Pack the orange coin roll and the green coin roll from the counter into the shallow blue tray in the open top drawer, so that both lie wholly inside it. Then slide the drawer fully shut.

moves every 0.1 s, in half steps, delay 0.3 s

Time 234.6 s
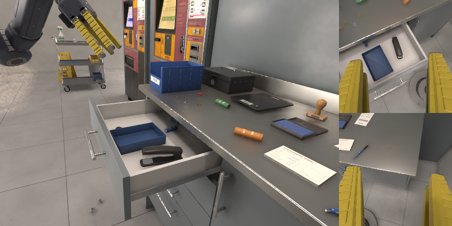C523 R580513234554566553558516420110e494512148 L462519395562578503512494401106e362524430

L598538474497476520500e618426495
L599538478498476517500e618426486
L601538481498478517500e613428477
L603536485497478515500e610432467
L605534488502476508500e603440460
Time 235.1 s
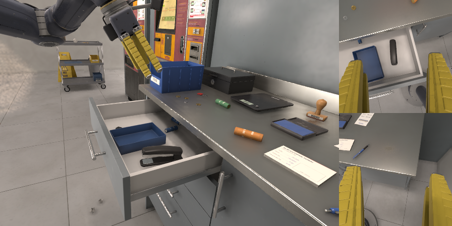C523 R580513234554566553558516420110e494512148 L488529387545588514535497406106e395507432

L605534488506474499500e598446454
L605534488509472491500e592452448
L605532488511470487500e591456441
L607534487512470484500e594458430
L606534486512470484500e595462419
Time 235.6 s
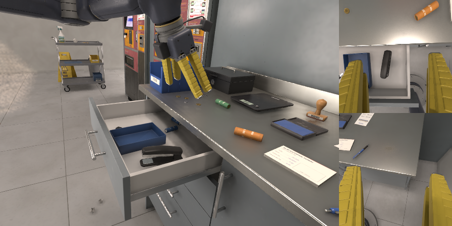C523 R580513234554566553558516420110e494512148 L515539384534591524555502416106e423490422

L604534486512472484500e593468408
L602532487512472484500e592476397
L596530489513474486500e583490393
L584524491511478487500e569510401
L561518492508484489500
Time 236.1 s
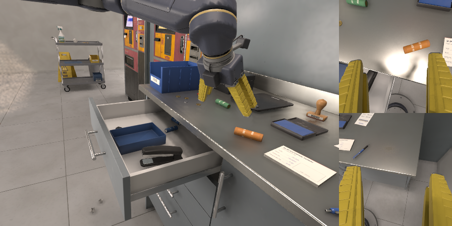C523 R580513234554566553558516420110e494512148 L542548381535583544576502435106e448480403

L539514492503488494500
L519506497
hold
hold
hold
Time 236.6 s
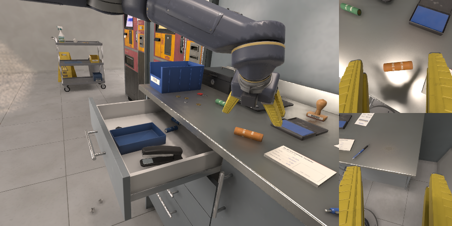C523 R580513234554566553559516420110e494512148 L559553379533576555586501448106e463481381

L504520503
L506540511
L508554514
L509554516
L507546512
